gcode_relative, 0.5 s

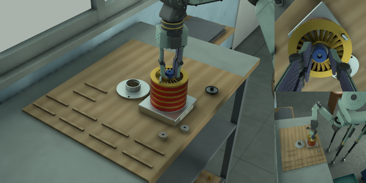R 581 85 164, 0 0 -100, 66 75 0, 31. Base. Camera 88 918 780, 48 -65 -59, -81 -59 -1

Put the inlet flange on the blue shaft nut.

G91 G1 X2.2 Y-1.0 Z20.7 A0.0 B0.0 C0.2 S32.2
